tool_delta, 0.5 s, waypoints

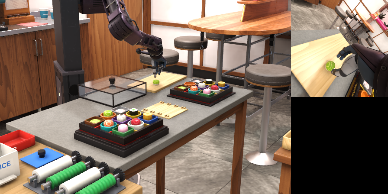R 52 534 1946, 0 100 0, 29 0 96, 39, tips 13 14 105, 20 65 105, 5 65 106, -9 34 56, -18 33 50. Base. Camera 607, 0 32 95, 100 1 0

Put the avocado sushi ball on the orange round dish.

R502501535500500500499t500501500i500500500m500500500r500500500l500500499 B500500500
